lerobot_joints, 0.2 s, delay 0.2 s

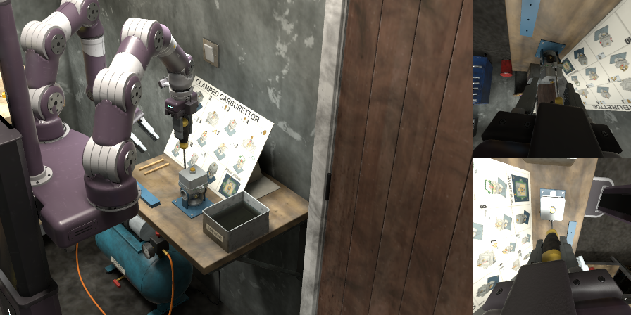R joints -32 26 26 84 0 45 108, 425 42 255, 0 0 -100, -97 -24 0, 30. L joints 24 19 46 115 -86 -46 162, 361 145 190, 34 -64 -69, 94 25 23, 50. Torso joints 856. Base. Camera -500 -1341 1255, 53 64 -55, 77 -63 0
{"right_j1.pos": -32.2, "right_j2.pos": 25.7, "right_j3.pos": 25.6, "right_j4.pos": 83.6, "right_j5.pos": 0.2, "right_j6.pos": 45.1, "right_j7.pos": 108.4, "right_grip.pos": 32, "left_j1.pos": 23.6, "left_j2.pos": 18.9, "left_j3.pos": 46.2, "left_j4.pos": 114.9, "left_j5.pos": -85.6, "left_j6.pos": -46.4, "left_j7.pos": 161.6, "left_grip.pos": 54, "t1.pos": 856.4, "forward.pos": 0.0, "left.pos": 0.0, "turn_left.pos": 0.0}

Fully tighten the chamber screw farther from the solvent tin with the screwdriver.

{"right_j1.pos": -32.4, "right_j2.pos": 25.5, "right_j3.pos": 26.0, "right_j4.pos": 84.0, "right_j5.pos": -0.3, "right_j6.pos": 43.9, "right_j7.pos": 120.2, "right_grip.pos": 0, "left_j1.pos": 23.6, "left_j2.pos": 18.9, "left_j3.pos": 46.1, "left_j4.pos": 114.9, "left_j5.pos": -85.7, "left_j6.pos": -46.4, "left_j7.pos": 161.8, "left_grip.pos": 54, "t1.pos": 856.1, "forward.pos": 0.0, "left.pos": 0.0, "turn_left.pos": 0.0}
